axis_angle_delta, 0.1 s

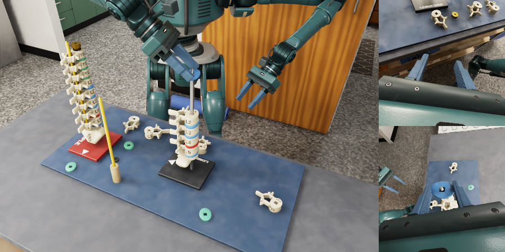R 587 -1 357, 19 69 -70, 97 -26 1, 45. L 357 199 113, 35 -62 -70, -87 -49 0, 55. Base. Camera 1246 -26 701, -79 3 -61, 3 100 0

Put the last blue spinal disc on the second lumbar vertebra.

right position: 0.0 -0.1 -4.0; gripper: 3.7
left position: 0.0 0.0 0.0
base: 0.0 0.0 0.0
